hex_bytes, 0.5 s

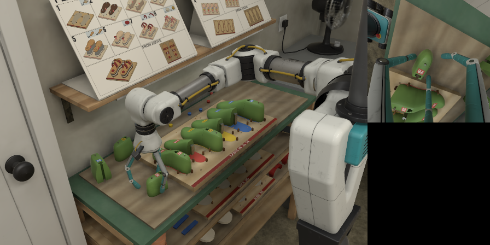R -136 752 855, 0 100 0, -68 0 73, 78, tips 0 -45 200, 39 23 200, -39 22 200. Base. Camera 785, -3 53 85, 100 5 0

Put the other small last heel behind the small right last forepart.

800800800800800800A4C80080B8017AF7E08018407DC801800800800
